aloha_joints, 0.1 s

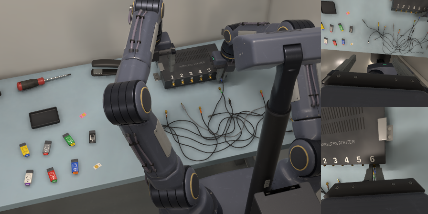R joints -9 55 -6 74 -10 47 11, 604 -123 35, 11 14 -98, 1 -99 -14, 7. L joints -23 8 -1 87 -18 93 22, 392 183 347, 0 0 -100, 0 -100 0, 110. Torso joints 535. Camera -687 410 1446, 64 -15 -75, -24 -97 -1
[-0.402, 0.132, -0.024, 1.523, -0.321, 1.617, 0.386, 1.00, -0.155, 0.954, -0.105, 1.287, -0.174, 0.820, 0.193, 0.07, 0.535]

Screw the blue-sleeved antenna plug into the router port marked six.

[-0.403, 0.132, -0.023, 1.523, -0.322, 1.618, 0.387, 1.00, -0.001, 0.938, 0.027, 1.294, -0.070, 0.806, 0.053, 0.00, 0.535]
